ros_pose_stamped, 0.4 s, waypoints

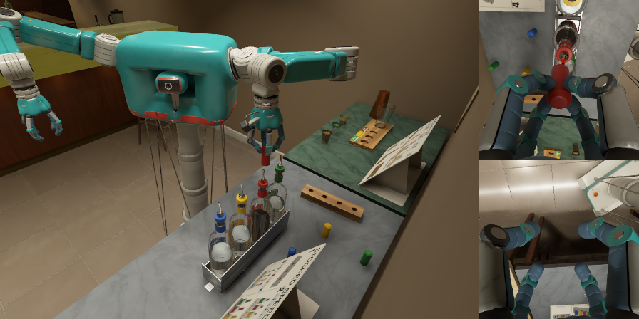R 369 -339 355, 0 1 -100, -18 98 1, 56, tips 0 -35 123, 34 0 123, 0 35 123, -35 0 123. L 376 391 407, 3 7 -100, 32 -94 -6, 18, tips 0 15 122, 15 0 121, 0 -16 122, -16 0 122. Base. Camera 985 440 814, -79 -16 -59, -21 98 2
right_pose: {position: {x: 0.3690, y: -0.3392, z: 0.3545}, orientation: {x: 0.092, y: -0.996, z: -0.004, w: 0.001}}
right_gripper: {position: 0.0564}
right_thumb: {thumb_x: 0.0000, thumb_y: -0.0349, thumb_z: 0.1234}
right_index: {index_x: 0.0345, index_y: 0.0000, index_z: 0.1226}
right_middle: {middle_x: 0.0000, middle_y: 0.0348, middle_z: 0.1233}
right_ring: {ring_x: -0.0346, ring_y: 0.0000, ring_z: 0.1233}
left_pose: {position: {x: 0.3758, y: 0.3913, z: 0.4070}, orientation: {x: -0.986, y: -0.163, z: -0.019, w: 0.034}}
left_gripper: {position: 0.0178}
left_thumb: {thumb_x: 0.0000, thumb_y: 0.0151, thumb_z: 0.1215}
left_index: {index_x: 0.0147, index_y: 0.0000, index_z: 0.1212}
left_middle: {middle_x: 0.0000, middle_y: -0.0161, middle_z: 0.1219}
left_ring: {ring_x: -0.0165, ring_y: 0.0000, ring_z: 0.1219}
base: {forward: 0.0000, left: 0.0000, turn_left: 0.000}

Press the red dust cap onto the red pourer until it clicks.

right_pose: {position: {x: 0.3689, y: -0.3392, z: 0.3546}, orientation: {x: 0.092, y: -0.996, z: -0.004, w: 0.001}}
right_gripper: {position: 0.0565}
right_thumb: {thumb_x: 0.0000, thumb_y: -0.0352, thumb_z: 0.1233}
right_index: {index_x: 0.0347, index_y: 0.0000, index_z: 0.1226}
right_middle: {middle_x: 0.0000, middle_y: 0.0348, middle_z: 0.1235}
right_ring: {ring_x: -0.0345, ring_y: 0.0000, ring_z: 0.1234}
left_pose: {position: {x: 0.3765, y: 0.3924, z: 0.3878}, orientation: {x: -0.987, y: -0.163, z: 0.000, w: 0.014}}
left_gripper: {position: 0.0023}
left_thumb: {thumb_x: 0.0000, thumb_y: -0.0053, thumb_z: 0.1082}
left_index: {index_x: -0.0125, index_y: 0.0000, index_z: 0.1020}
left_middle: {middle_x: 0.0000, middle_y: 0.0155, middle_z: 0.0993}
left_ring: {ring_x: 0.0137, ring_y: 0.0000, ring_z: 0.1007}
base: {forward: 0.0002, left: 0.0000, turn_left: 0.000}
